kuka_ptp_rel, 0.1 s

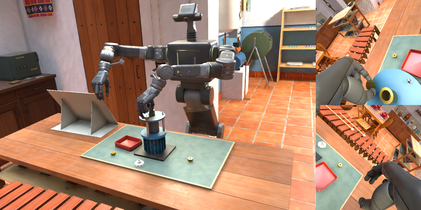R joints 110 62 -106 100 80 -57 34, 534 -307 1115, 0 0 -100, 99 15 0, 41, tips 15 19 124, 24 75 126, 6 75 125, -10 40 66, -22 39 59. L joints 87 16 -83 67 76 -59 14, 615 2 1071, 0 0 -100, -79 62 0, 9, tips 14 -29 124, 15 -62 125, 7 -43 67, -10 -40 60, -21 -40 54. Torso joints 378. Base. Camera 1572 614 1519, -82 -47 -33, -47 88 -7

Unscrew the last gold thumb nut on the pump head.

R: GRIP(41.1)
L: PTP_REL {A1 0.69, A2 -1.17, A3 -1.33, A4 1.34, A5 -5.34, A6 -3.94, A7 13.12}
L: GRIP(0.0)
L: SET_middle({middle_x -0.1, middle_y -0.1, middle_z -1.7})
L: SET_ring({ring_x 0.1, ring_y -0.9, ring_z -2.6})
L: SET_little({little_x -0.2, little_y -1.0, little_z -1.9})
